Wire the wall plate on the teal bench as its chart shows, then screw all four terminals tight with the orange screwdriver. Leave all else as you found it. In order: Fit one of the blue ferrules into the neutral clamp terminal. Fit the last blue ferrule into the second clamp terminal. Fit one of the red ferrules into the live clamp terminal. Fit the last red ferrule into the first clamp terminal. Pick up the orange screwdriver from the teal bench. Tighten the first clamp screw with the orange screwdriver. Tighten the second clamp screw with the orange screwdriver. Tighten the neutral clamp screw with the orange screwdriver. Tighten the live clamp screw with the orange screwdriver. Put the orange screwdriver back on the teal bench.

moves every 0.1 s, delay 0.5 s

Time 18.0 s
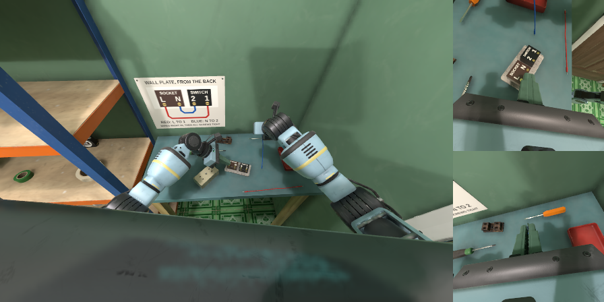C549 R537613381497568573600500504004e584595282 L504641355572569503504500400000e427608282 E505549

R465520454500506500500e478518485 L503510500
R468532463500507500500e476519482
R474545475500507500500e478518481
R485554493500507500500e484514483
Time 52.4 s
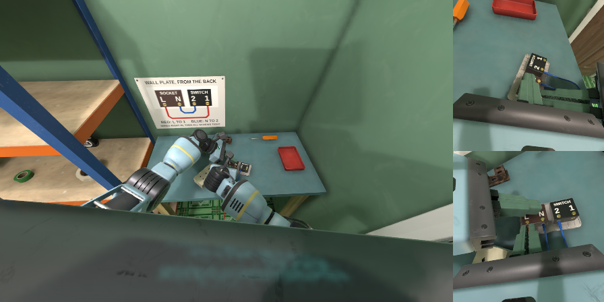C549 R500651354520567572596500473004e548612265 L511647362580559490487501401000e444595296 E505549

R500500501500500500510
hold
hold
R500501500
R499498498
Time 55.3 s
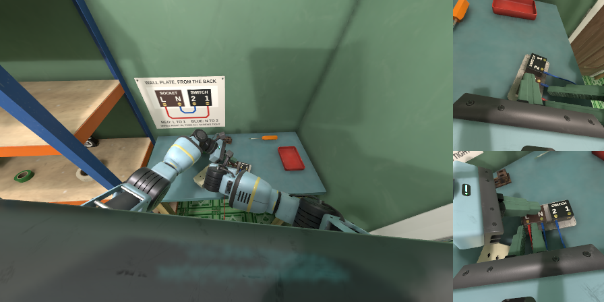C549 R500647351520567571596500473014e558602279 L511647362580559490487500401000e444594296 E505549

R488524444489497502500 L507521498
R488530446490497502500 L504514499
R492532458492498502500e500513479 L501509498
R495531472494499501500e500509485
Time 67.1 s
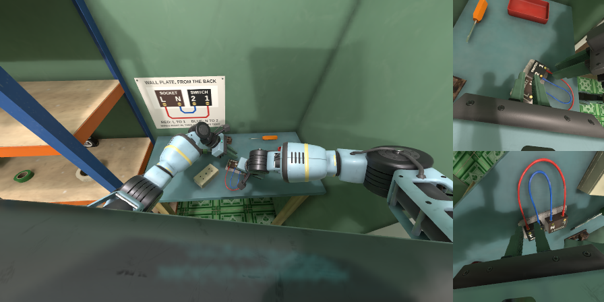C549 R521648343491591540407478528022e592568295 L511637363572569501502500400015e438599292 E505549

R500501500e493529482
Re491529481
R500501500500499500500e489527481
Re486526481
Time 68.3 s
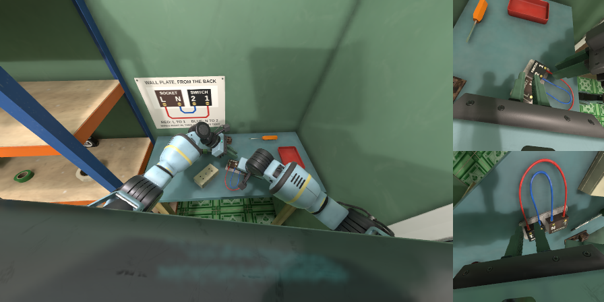C549 R521648344490591540407478528022e585605272 L511637363572569501502500400015e438599292 E505549

R500502499e479508488
Re491503495
hold
hold
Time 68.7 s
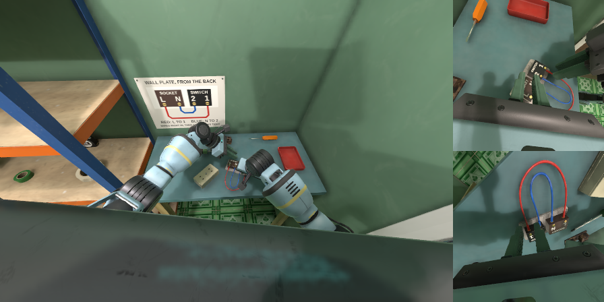C549 R520648343490591540407478528022e574613263 L511637363572569501502500400015e438600292 E505549

hold
R499480494507500511509 L478491510500490499507
R498460489514499522517 L456482520500479499500
R499455484517498527500e521514458 L444479523501475499500
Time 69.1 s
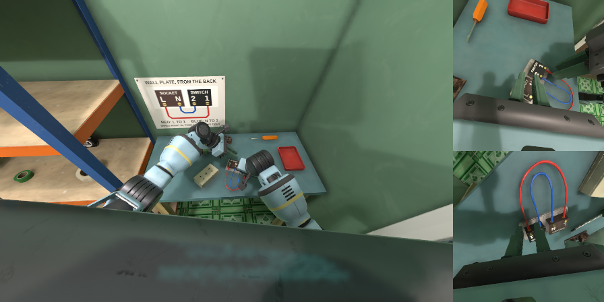C549 R521648343490591540407478528022e565617258 L511637363572569501502500400015e438599292 E505549

R499458484518498528505e518512455 L445483522501475499500
R501461484518498529500e517509454 L445492523500475499500
R501463485518498529500e517506455 L450498521501477499500
R502467484517498527500e517502458 L470501512501486499500
R502470484516498526500e518499462 L490500504
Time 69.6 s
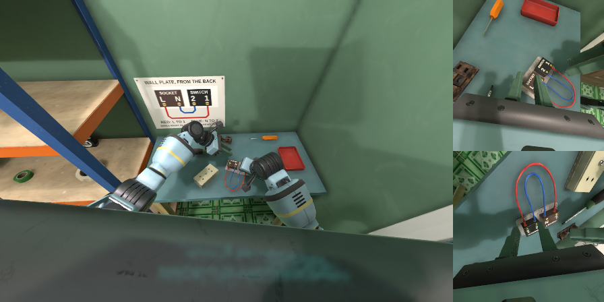C549 R520640341476584549411461525039e570619251 L501633367571569512517500401022e431602289 E505549

R502477486515498523500e519496469 L500499501500500500500
R503487488512499519500e521495477
R503494493507500512500e515496487
Re506498496
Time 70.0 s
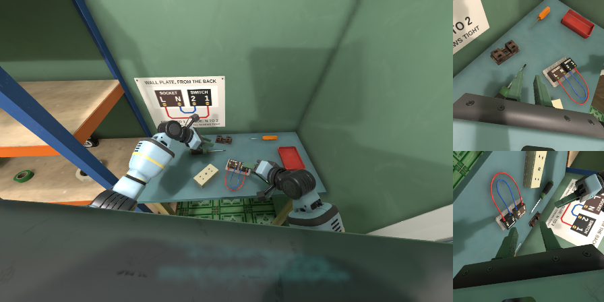C549 R521623334445552565436424507044e577623232 L478629376563567538551500414022e419605283 E505549

hold
hold
hold
hold
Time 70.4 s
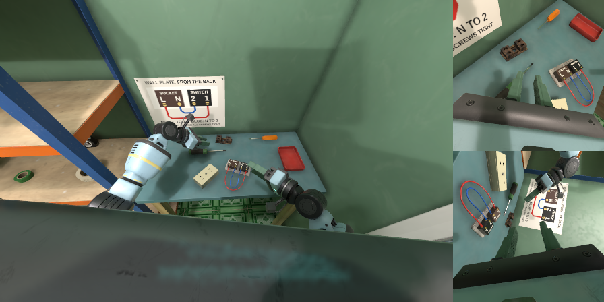C549 R522613328432516571465407488044e585622219 L475629377562567541555500416022e417605282 E505549

R500499501
L501500501
hold
hold
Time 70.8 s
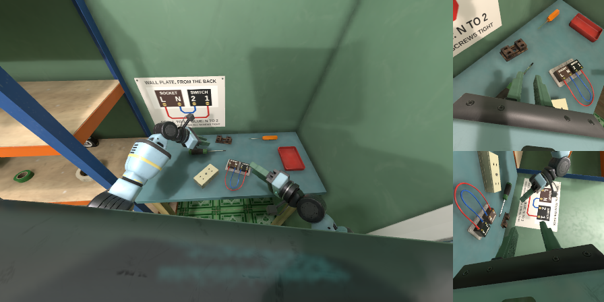C549 R522612327431512572469406486044e587622218 L476629377562567541555500416022e418605282 E505549

hold
B501501496
B505502486
B511504471
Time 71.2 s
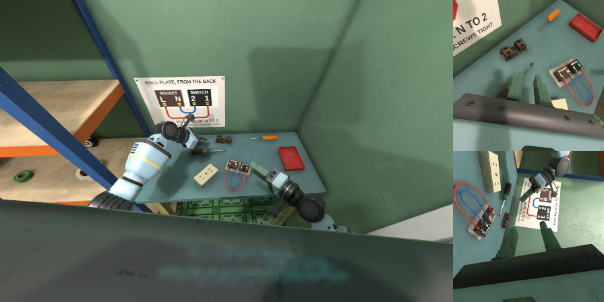C549 R522612327431512572469406486044e587622218 L476629378562567540555500416022e418605282 E505549

B517506457
B522507445
B526508436
L500500500 B528509431
B528509429
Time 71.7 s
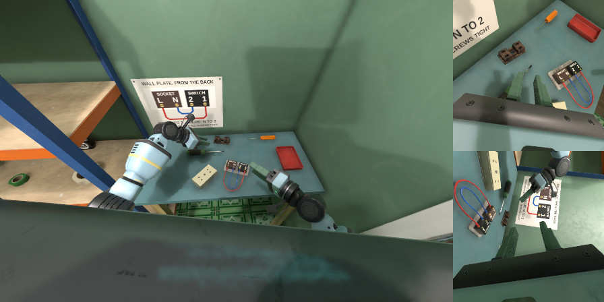C549 R522612328431512572469406486044e587622219 L476629378562567541555500416022e417605282 E505549

B527509430
B525508435
B522507442
B518506453
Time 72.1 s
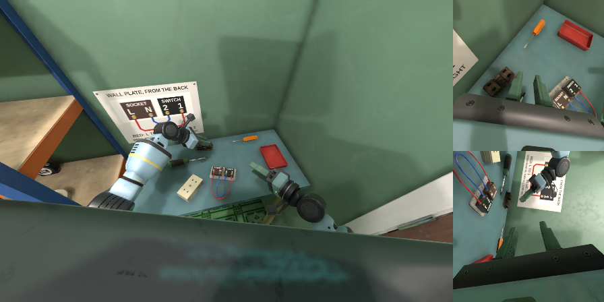C549 R522612327431512572469406486044e588622219 L476629378562567541555500416022e417605279 E505549

B513504467
B507502482
hold
hold
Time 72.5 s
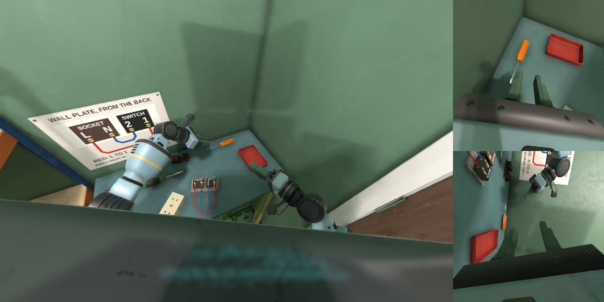C549 R522612327431513572469406486044e588622218 L476629377562567540555500416022e417605279 E505549

hold
hold
hold
hold
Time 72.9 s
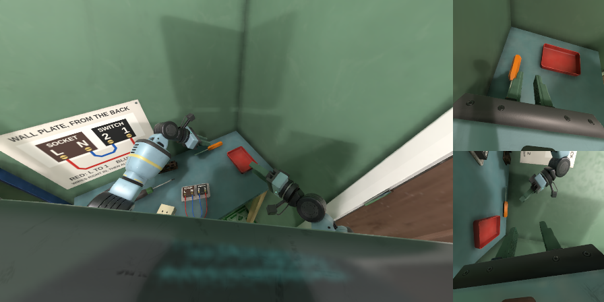C549 R522612327431513572469406486044e587622218 L476629377562567540555500416022e418605282 E505549

hold
E501500
E516506
E540517
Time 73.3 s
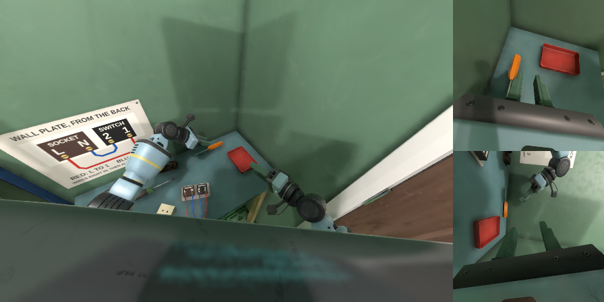C549 R522612327431512572469406486044e587622218 L476629377562567540555500416022e418605282 E505549

E561526
E565528
E548520
hold
hold
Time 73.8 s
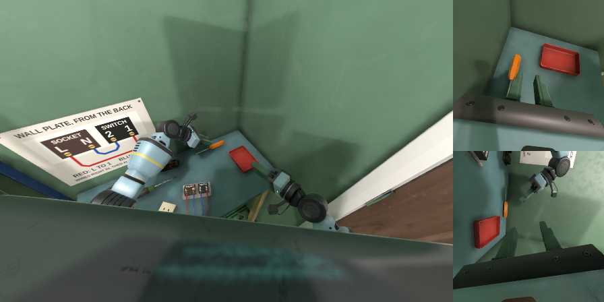C550 R525612327434512574468406487044e587622215 L481628378563567538552500414022e419605285 E507550

hold
hold
hold
hold
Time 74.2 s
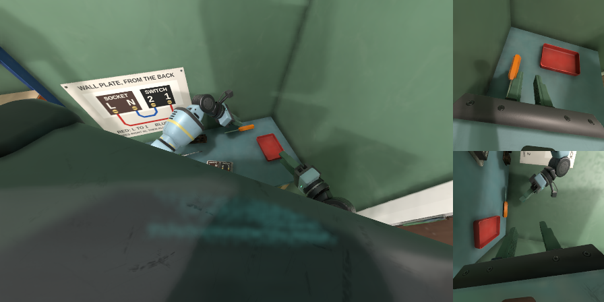C555 R549610319454512588466406495044e581619197 L518626380571567522529500404022e436603305 E521556

L499510508500500501500
L498519515500501502500
L499516511499501502500
L499505504499501502500
L499501500500501502500
L499500500
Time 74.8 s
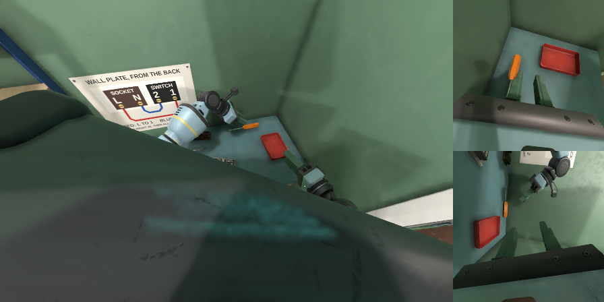C556 R550610319455512589466406496044e580619195 L521626380571567520528500404022e437603306 E522556

hold
hold
hold
hold
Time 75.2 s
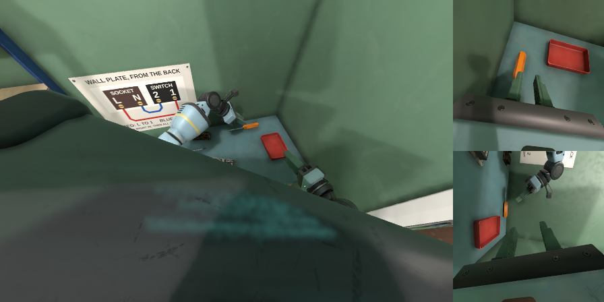C556 R550610319455512589466406496044e580619195 L520632384570569519526500403022e440600309 E522556

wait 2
E491496
E470484
E445470
E434463
E445470
hold
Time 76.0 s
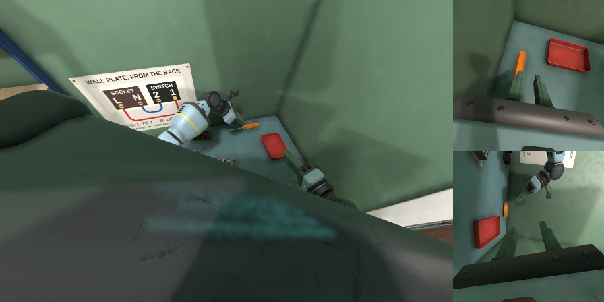C556 R550610319455512589466406496044e580619195 L520632384569570519526500403022e440600309 E522556

hold
hold
hold
hold
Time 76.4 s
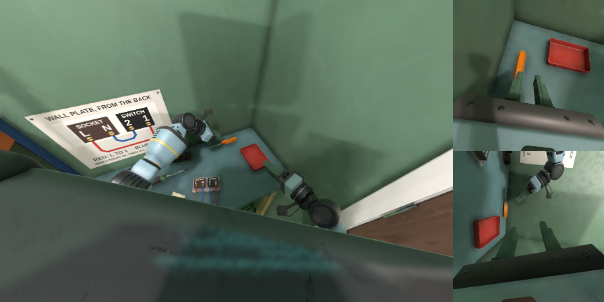C549 R530612325437512577468406489044e586622211 L487634383564570533546500411022e425603292 E510549

hold
L499502501
L496512505
L494522510499500501500
L494525511
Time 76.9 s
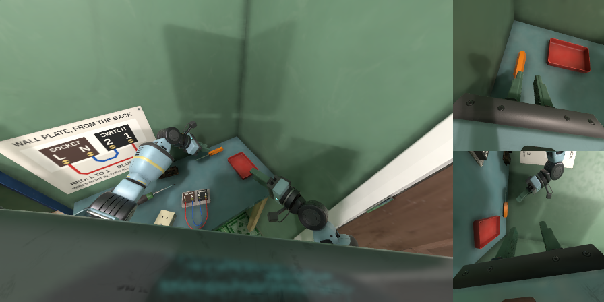C547 R523613327432512572469406486044e587623217 L475635381561570538552500415022e420604286 E506547

L495521510
L496513505
hold
L500500500
hold
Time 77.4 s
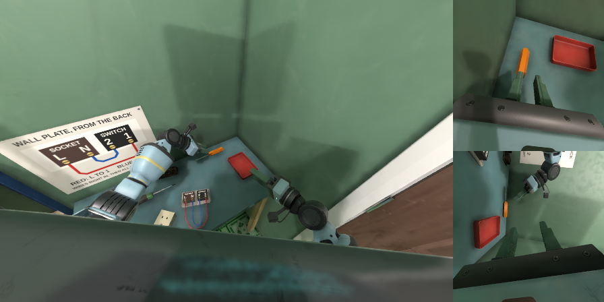C547 R523613327432512572469406486044e587623217 L473640383560570537552500415022e421603287 E506547

L500502500500500500497
L500510500500500500497
L501518500
L501519500
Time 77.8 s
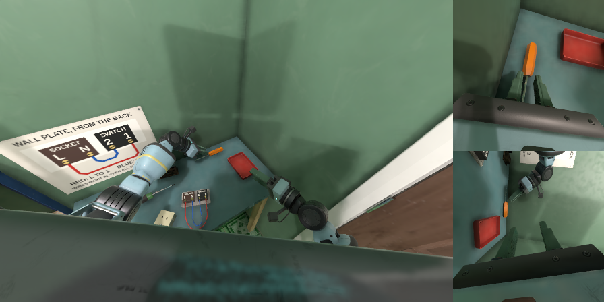C547 R523613327432512572469406486044e587623217 L472646386560571537552500415022e424601289 E506547

L500515501
L500508501
hold
hold
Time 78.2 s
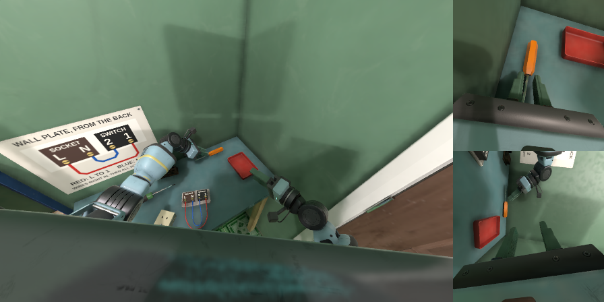C547 R523613327432512572469406486044e587623217 L472649386560571537552500415019e424601289 E506547

L500500500500499500481
hold
hold
hold
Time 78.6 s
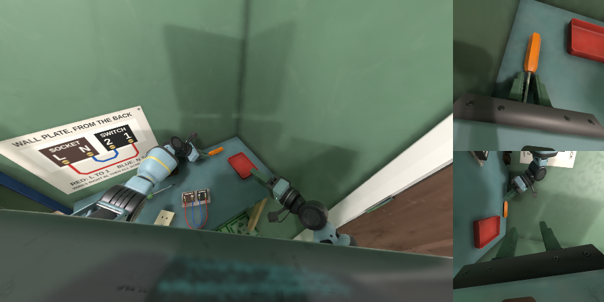C547 R523613327432512572469406486044e587623217 L472654386560571537552500415019e427601290 E506547

hold
hold
L501488499500501500500
L502474497500503500500
L506460493502508500500
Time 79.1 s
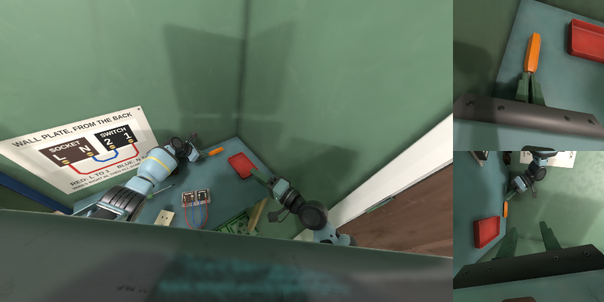C547 R523613327432512572469406486044e587623217 L472654386560571538553500415004e427601290 E506547

L512454487503513499500
L519455479505520499500
L523462473507526499500
L525470470507529498500
